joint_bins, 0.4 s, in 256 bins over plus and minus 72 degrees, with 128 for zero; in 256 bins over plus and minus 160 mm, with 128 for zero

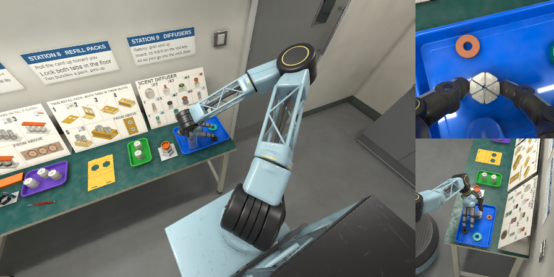R joints 58 66 68 133 63 -65 18, 637 -72 48, 43 -21 -88, -40 -92 3, 34, tips 0 -31 176, 30 125 157, 0 26 178, -30 125 157. Torso joints 500. Camera 6 167 845, 54 -30 -79, -49 -87 0

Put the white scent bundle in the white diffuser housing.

129 125 131 128 132 129 127 27 128 135 126 128 119 135 128 121 126 128 119 135 128
